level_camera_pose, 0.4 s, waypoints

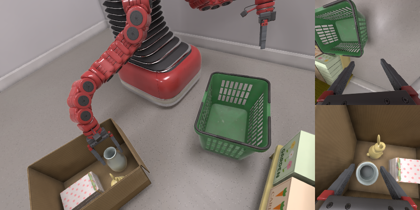R -299 656 282, 28 89 -35, -79 1 -61, 78. L 448 446 704, 7 90 -42, 40 36 84, 80. Camera 795, -10 75 65, 99 14 0
R425664320528589465421501439078 L612611426507590458540536584080

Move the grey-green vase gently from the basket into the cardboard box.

R422640322528589464421500439078
